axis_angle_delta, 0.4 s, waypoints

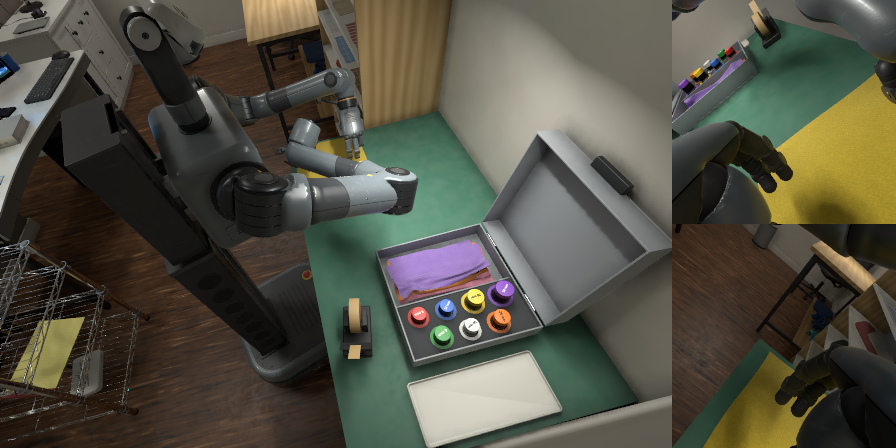R 315 198 808, 1 1 -100, 30 95 1, 58, tips 17 10 124, 27 84 125, 6 84 125, -13 40 67. L 462 149 810, -1 -1 -100, 30 95 -1, 57, tips 16 -10 123, 27 -84 125, 6 -84 125, -13 -40 67. Base. Camera 63 -652 1599, 20 56 -80, 86 -49 -13

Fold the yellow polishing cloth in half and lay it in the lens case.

right position: 0.1 0.1 -3.2; rotation: 0.03 -0.95 0.30 0.1; gripper: 5.7; thumb: 0.0 0.0 0.0; index: 0.0 -0.1 0.0; middle: 0.0 -0.1 0.0; ring: 0.0 -0.1 0.0
left position: 0.1 0.0 -3.2; rotation: 0.07 -0.48 0.88 0.1; gripper: 5.8; thumb: 0.0 0.0 0.0; index: 0.0 0.0 0.0; middle: 0.0 0.1 0.0; ring: 0.0 0.0 0.0
base: 0.0 0.0 0.0
